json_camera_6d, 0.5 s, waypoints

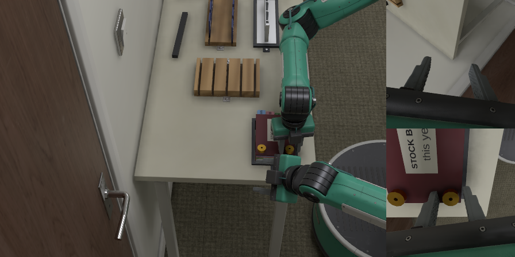R 278 57 1602, 5 63 78, 99 -11 2, 38. L 169 119 1399, -52 0 85, -11 99 -7, 60. Base. Camera 1345, -5 -63 -78
{"right": {"position": [0.278, 0.057, 1.602], "rotation": [-0.098, -0.770, 0.630, 0.994, -0.110, 0.020], "gripper": 0.038}, "left": {"position": [0.169, 0.119, 1.399], "rotation": [0.845, 0.130, 0.519, -0.110, 0.991, -0.070], "gripper": 0.060}, "base": [0.000, 0.000, 0.000]}

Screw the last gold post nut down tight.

{"right": {"position": [0.276, 0.010, 1.579], "rotation": [-0.214, -0.698, 0.683, 0.976, -0.128, 0.175], "gripper": 0.060}, "left": {"position": [0.169, 0.119, 1.399], "rotation": [0.844, 0.130, 0.520, -0.109, 0.991, -0.071], "gripper": 0.060}, "base": [0.000, 0.000, 0.000]}
